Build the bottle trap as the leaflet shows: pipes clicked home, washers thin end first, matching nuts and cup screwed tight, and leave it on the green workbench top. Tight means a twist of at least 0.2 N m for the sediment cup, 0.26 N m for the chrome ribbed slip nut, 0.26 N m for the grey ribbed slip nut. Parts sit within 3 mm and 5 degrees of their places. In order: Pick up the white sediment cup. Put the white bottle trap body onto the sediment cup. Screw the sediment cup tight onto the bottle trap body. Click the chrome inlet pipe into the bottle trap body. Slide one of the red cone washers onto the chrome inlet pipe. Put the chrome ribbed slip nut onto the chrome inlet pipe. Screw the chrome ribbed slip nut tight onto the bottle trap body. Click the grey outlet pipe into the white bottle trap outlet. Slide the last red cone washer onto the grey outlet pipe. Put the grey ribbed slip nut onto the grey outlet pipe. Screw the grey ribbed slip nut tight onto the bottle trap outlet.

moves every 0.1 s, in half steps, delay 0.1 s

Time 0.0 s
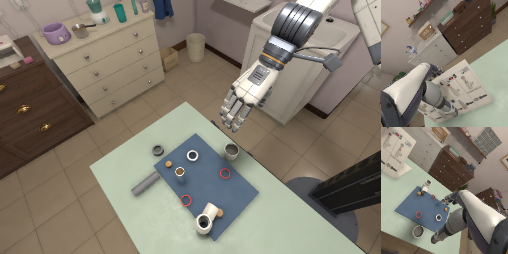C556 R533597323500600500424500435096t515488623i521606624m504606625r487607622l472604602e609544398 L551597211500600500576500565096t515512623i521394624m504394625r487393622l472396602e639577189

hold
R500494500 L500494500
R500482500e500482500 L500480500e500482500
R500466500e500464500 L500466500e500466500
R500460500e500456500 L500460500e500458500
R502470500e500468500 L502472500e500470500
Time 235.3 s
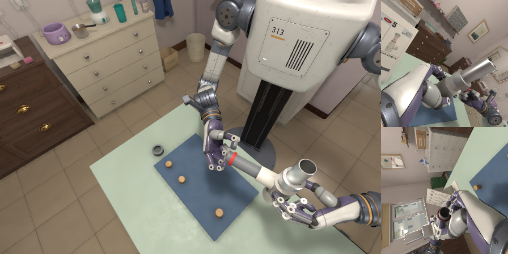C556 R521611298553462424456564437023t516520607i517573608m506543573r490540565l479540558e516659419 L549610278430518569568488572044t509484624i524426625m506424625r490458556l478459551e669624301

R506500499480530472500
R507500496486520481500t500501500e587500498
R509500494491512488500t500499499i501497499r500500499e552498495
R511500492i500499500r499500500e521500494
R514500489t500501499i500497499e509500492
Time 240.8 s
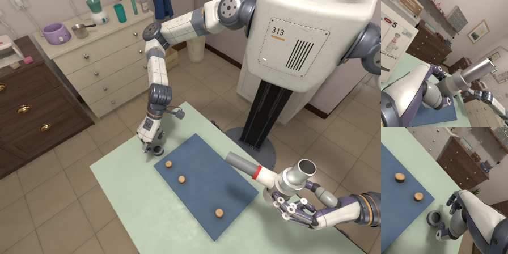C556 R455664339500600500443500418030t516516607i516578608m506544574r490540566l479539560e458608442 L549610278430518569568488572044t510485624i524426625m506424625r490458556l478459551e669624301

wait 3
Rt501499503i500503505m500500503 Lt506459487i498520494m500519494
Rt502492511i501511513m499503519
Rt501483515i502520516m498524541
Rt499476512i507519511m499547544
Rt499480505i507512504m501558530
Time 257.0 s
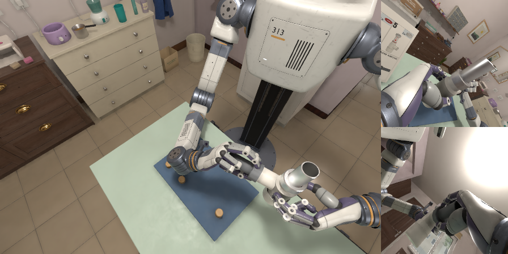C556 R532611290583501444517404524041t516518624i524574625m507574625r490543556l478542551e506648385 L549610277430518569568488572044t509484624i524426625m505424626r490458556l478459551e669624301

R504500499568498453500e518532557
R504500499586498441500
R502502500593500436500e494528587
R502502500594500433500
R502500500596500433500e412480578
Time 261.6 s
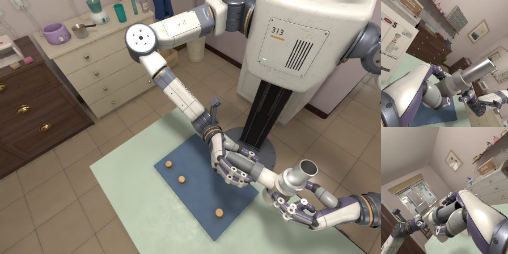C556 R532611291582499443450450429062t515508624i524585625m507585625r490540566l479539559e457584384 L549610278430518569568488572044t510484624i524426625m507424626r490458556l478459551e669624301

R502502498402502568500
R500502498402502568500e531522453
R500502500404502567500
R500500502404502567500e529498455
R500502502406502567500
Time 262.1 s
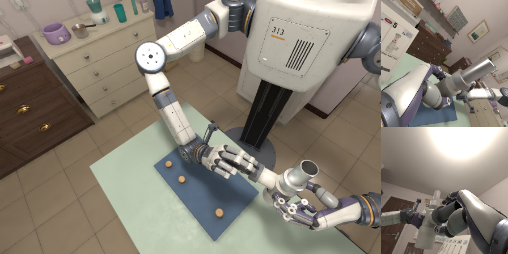C556 R532611291582498442492401491062t515508624i524585625m507585625r490540566l479539560e463589376 L549610278430518569568488572044t510484624i524426625m507424626r490458556l478459551e669624301

R502500500404502567500e525476462 Lt509459487m498520493
R502500498404502569500e517480472
R500498498404502569500
R498500500406502567500
R500500502404502567500e500438492
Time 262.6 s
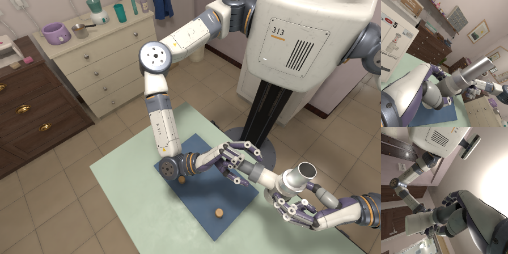C556 R532611291581498442545439565062t515508624i524585625m507585625r490540566l479539560e468585368 L549610277430518569568488572044t512485624i524426625m506425625r490458556l478459551e669624301

R500500500406502569500
R500498500406502569500
R500498500406502569500e482422532 Lt505459487m500519494
R500500502406502569500
R498500500413502563500
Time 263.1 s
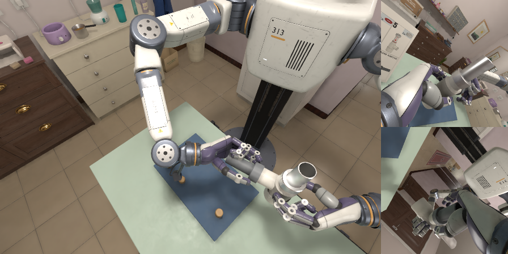C556 R532612291581498442555536576062t515508624i524585625m507585625r490540566l479539560e465568371 L549610277430518569568488572044t511485624i524426625m506424625r490458556l478459551e669624301

R498498500431500551500e487450535
R500498500454500534500t500512500i500488500m500488500
R500500500479500517500
Rt500512500i500488500m500488500
R500500500t500499500i500498500m500498500
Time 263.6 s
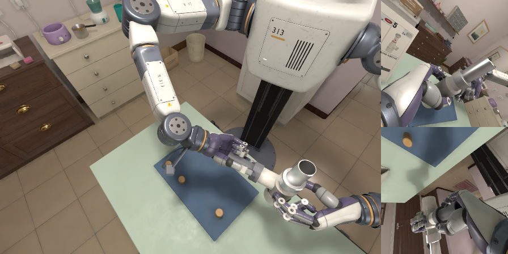C556 R532611291582498443536579549044t515516625i524575626m507576626r490540566l479539560e462558378 L549610278430518569568488572044t510484624i524426625m506424625r490458556l478459551e669624301

Rt501513498i499495499m499494498r500500498l500500499
Rt502529492i499488497m499487495r500500497l501500497
Rt503540487i498483495m499483493
Rt503537488r500500497
Rt504539487i498479495m500479493r500500497l501500498 L500498500
Rl500500498
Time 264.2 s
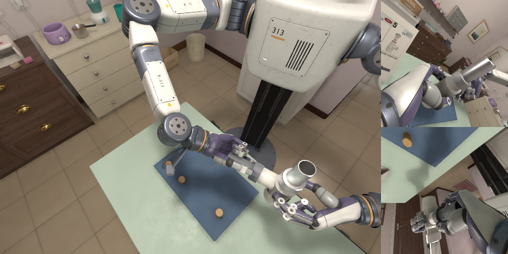C556 R532611290582498443536579549040t515519624i524574625m505574625r490540562l479539556e462558378 L549610278430518569568488572044t510485624i524426625m506424625r490458556l478459551e669624301

Rt504539486r500500497l500500498
Rm500480493l500500498
Rr500500497l500501498
R500500500504500497500
R500500500519500486500
R500500500541500471500r499501499l500501498e509522476
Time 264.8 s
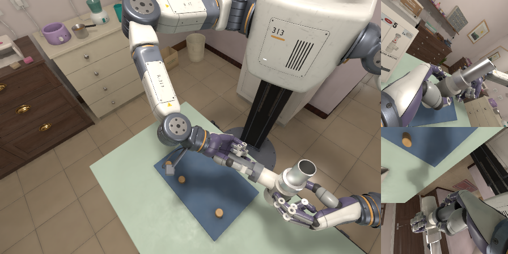C556 R532611291582498443537578550040t515519624i525573625m506574625r491540558l479540553e462558378 L549610278430518569568488572044t510484624i524426625m506424625r490458556l478459551e669624301

R500500500568498453500 Lt505459487
R502500500585498439500
R502502500592498432500i496480494r500501499l500501499e522572457
R500500500594498431500
R500500500596498431500
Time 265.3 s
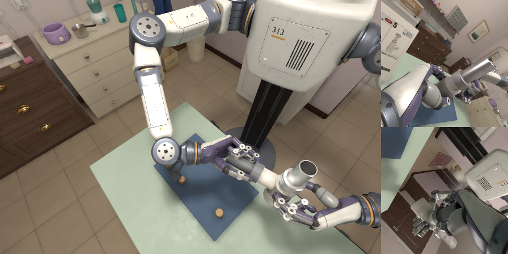C556 R532611291582498442557519580040t514519624i525573625m506574625r490541557l478541551e466569370 L549610277430518569568488572044t509484624i524426625m506424625r490458556l478459551e669624301

R500500500596498431500t506540486r500502499e510572490
R500500500596498431500
R500500500596498431500
R500500500595500429500e487550527
R500500500596500431500
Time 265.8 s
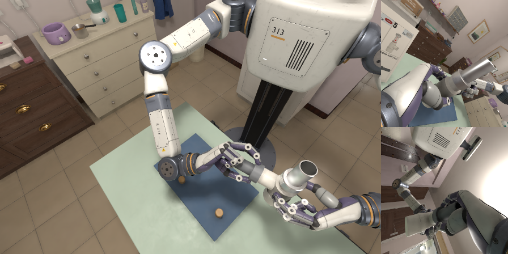C556 R532611291582499443537426556040t515518624i524573625m506574625r490543556l478542551e468586368 L549610277430518569568488572044t509484624i524426625m506424625r490458556l478459551e669624301

R500502500596498431500e478524539
R500502500596498433500
R500502500594500433500e473504545
R500500500594500433500
R500500500596498433500e471486547
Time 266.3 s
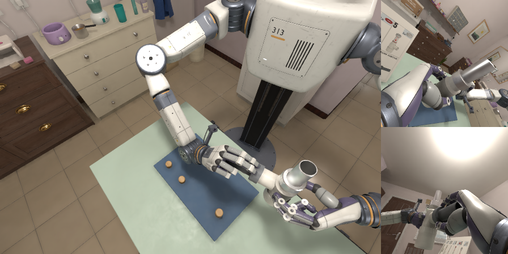C556 R532611290582498443482404478040t516518625i524573625m506574625r490543556l478542551e462592378 L549610277430518569568488572044t509484624i524426625m506424625r490458556l478459551e669624301

R498500500594498433500
R498500500596498433500e476466540
R500500500595498435500
R500500500595498435500e486436519
R500502500595498435500
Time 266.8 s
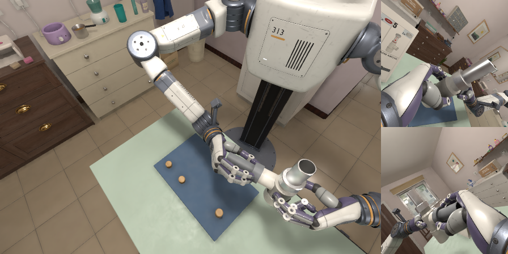C556 R532611290582498443443485419040t516518625i524573625m506574625r490543556l478542551e455583389 L549610278430518569568488572044t509484624i524426625m506424625r490458556l478459551e669624301

R500502500596498433500e503388495
R502500500596498433500t503540485e517354484
R502498500596498433500
R500498498595498435500 Lt508460488
R500500498583498446500
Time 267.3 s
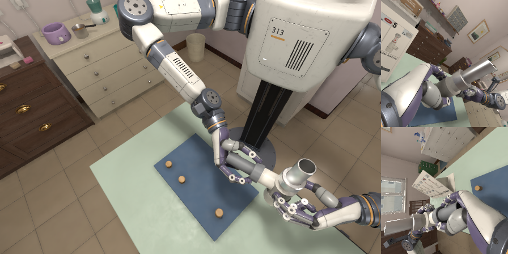C556 R533611290582497443465576445040t515518624i524573625m506574625r490543556l478542551e459552386 L549610278430518569568488572044t509484624i524426625m506424625r490458556l478459551e669624301

R498500498563498458500
R498502500536498476500
hold
hold
hold
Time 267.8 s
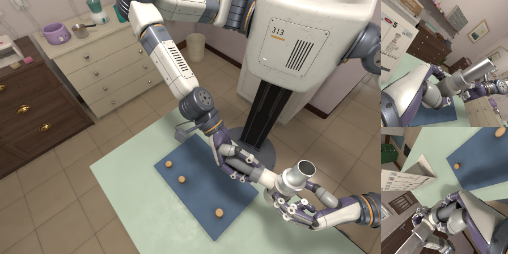C556 R532611290582498442487597478040t515518624i524573625m506574625r490543556l478542551e461548386 L549610278430518569568488572044t510484624i524426625m506424625r490458556l478459551e669624301

Rt503531491i498485496m500485495
Rt501511498i499495499m500495499
Rt500499500i500501500m500501500
Rt500497500i500503500m500503500
Rt500496500i500505500m500505500
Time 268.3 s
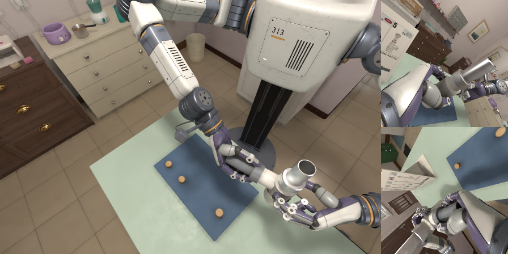C556 R532612290582498443487597478044t515516624i524574625m506575626r490543556l478542551e461548386 L549610278430518569568488572044t510484624i524426625m506424625r490458556l478459551e669624301

Rt500489500i499513500m500513500r500498504l500498504
Rt500491500i499510500m500509500l500499503
Rt500495500i500506500m500505500r500498507l501498506
Rt501500500r500500504
Rt500502500i500499500r500500504l500500503
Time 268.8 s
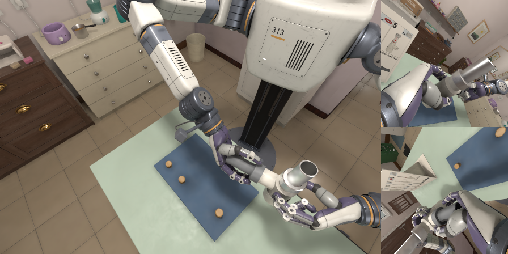C556 R532612290582498443487597478064t515507624i524586625m506586626r490541562l479540556e461548386 L549610278430518569568488572044t510484624i524426625m506424625r490458556l478459551e669624301

R500500500496500503500r500500502l500500502
R500500500481500514500t500501500r500500502l500500502
R500500500460502531500r500500502l501499502e505490497
R500500500432502547500e520478479
R502498500416502558500r500499501e523490464
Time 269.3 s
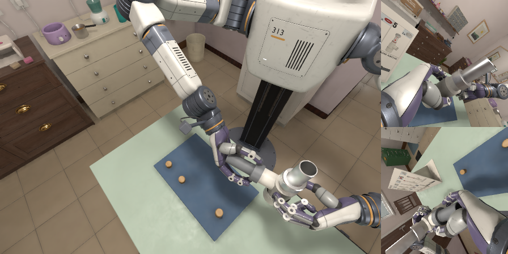C556 R532612290582499442469583454062t515508624i524585625m506586626r490541566l479539559e463546384 L549610278430518569568488572044t510484624i524426625m506424625r490458556l478459551e669624301

R504498501405500565500e512526459
R502500500404504567500e482586475
R500502502406504567500e460640502
R496502501404504567500e459670521
R494500501404504567500e472666530 Le500504500
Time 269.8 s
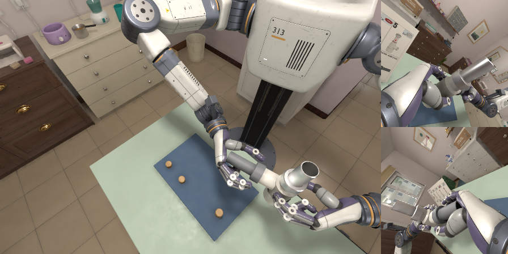C556 R533611290582499443443508418062t515508624i524585625m506586626r490540566l479539559e461560379 L549610277430518569568488572044t510484624i524426625m506424625r490458556l478459551e669624301

R496502501402504568500
R496502499402504568500
R500502500404502567500e521560475
R500502498404502567500 Lt506459487
R500504500404502567500
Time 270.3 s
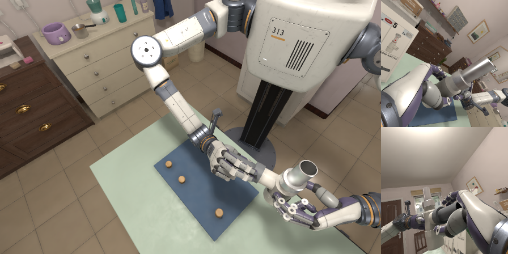C556 R532611290582499442466419453062t515508624i524585625m506586626r490540566l479539559e460587380 L549610278430518569568488572044t510484624i524426625m506424625r490458556l478459551e669624301

R500504500404502567500e529506455
R502502500406502567500
R502500500406502567500e526482458
R500500500406502567500
R500498500406502569500e516460470
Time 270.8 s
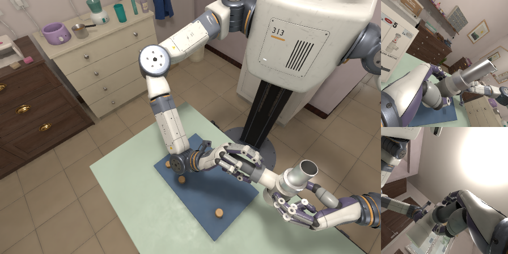C556 R533611290581498442521408533062t515508624i524585625m506586626r490540566l479539559e466589371 L549610278430518569568488572044t509484624i524426625m506424625r490458556l478459551e669624301

R500500500406502569500
R500500500404502569500e505434487
R500500500404502569500
R502498500406502569500
R500498500408502568500e486422523
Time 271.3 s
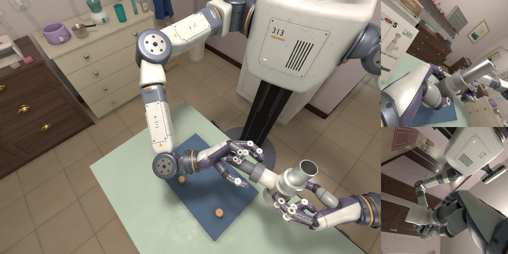C556 R533612290581498442558496581062t515508624i524585625m506586626r490540566l479539559e467572368 L549610277430518569568488572044t509484624i524426625m506424625r490458556l478459551e669625301

R498498502406500569500
R498500502408500566500e484424540
R500500500422502557500
R500500500440502545500t500506500i500494500m500494500
R500500500468500525500t500512500i500488500m500488500
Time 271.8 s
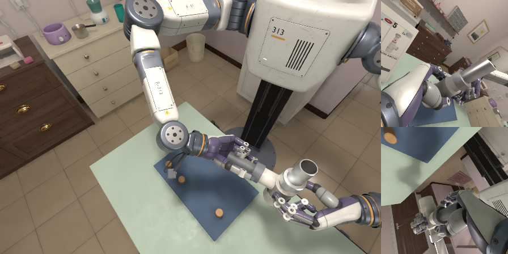C556 R533612290582498442539575553060t515509624i524584625m506585626r490540566l479539559e464557376 L549610278430518569568488572044t509484624i524426625m506424625r490458556l478459551e669624301

Rt500512500i500488500m500488500
Rt500511500i500488500m500487500
R500500500t500505500i500498500m500497499
R500498500500500500500t501521495i499492498m500492496r500500498l500501498
Rt503536489i498486496m499486494r500500497l500500497 Lt509460488m500520493
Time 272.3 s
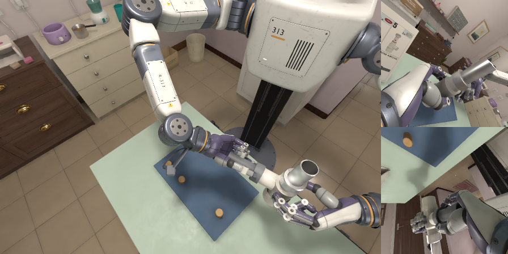C556 R532611290582498442536579549043t515517625i524574626m506575626r490540566l479539559e463556377 L549610278430518569568488572044t509484624i524426625m506424626r490458556l478459551e669624301

Rt503539487i498483496m499483494l501500497
Rt503539486i498479494m499478493r500500497l501500498
Rr500500497l501501498
Rl500500498
Ri497480495r500500497l500500498
hold
